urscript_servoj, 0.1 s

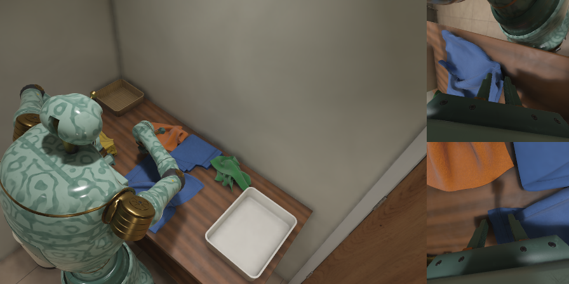R joints 62 -9 -77 69 73 -104 -74, 467 117 38, 20 6 -98, 0 -100 -6, 45. L joints 68 63 -111 135 61 -40 -90, 258 129 37, 1 -58 -81, 0 81 -58, 26. Torso joints 319. Base. Camera -179 -615 1249, 57 34 -75, 61 -78 10
servoj([1.0857, -0.1580, -1.3450, 1.2009, 1.2815, -1.8121, -1.2991]) # right
rq_move(151) # right
servoj([1.1946, 1.1035, -1.9436, 2.3619, 1.0569, -0.6919, -1.5742]) # left
rq_move(195) # left
set_torso([0.319])
set_base([0.000, 0.000, 0.0000])

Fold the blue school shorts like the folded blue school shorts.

servoj([1.1187, -0.1577, -1.3209, 1.2412, 1.3422, -1.8889, -1.2521]) # right
servoj([1.2592, 1.0933, -1.9353, 2.4214, 1.1148, -0.8607, -1.4610]) # left
rq_move(186) # left
set_base([0.000, 0.000, -0.0005])
